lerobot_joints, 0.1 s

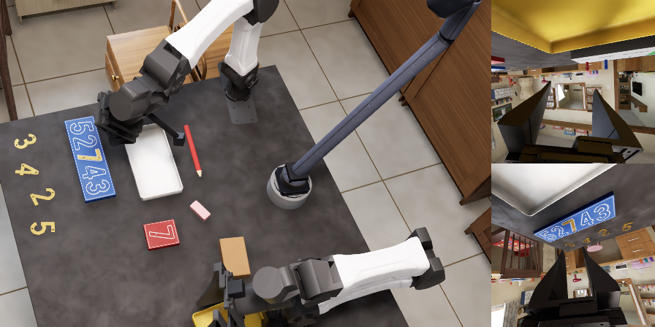R joints 35 5 105 42 116 40, 394 -125 111, 59 -12 -80, 20 98 0, 32. L joints -4 -72 165 24 81 -20, 277 302 86, 89 -10 -44, 23 94 25, 75. Camera 496 643 1339, -26 -46 -85, -96 21 18
{"right_j1.pos": 35.2, "right_j2.pos": 5.0, "right_j3.pos": 105.4, "right_j4.pos": 42.3, "right_j5.pos": 116.3, "right_j6.pos": 40.3, "right_grip.pos": 42, "left_j1.pos": -3.5, "left_j2.pos": -72.3, "left_j3.pos": 165.2, "left_j4.pos": 23.7, "left_j5.pos": 81.2, "left_j6.pos": -20.3, "left_grip.pos": 100}

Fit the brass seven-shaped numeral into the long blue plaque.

{"done": true}
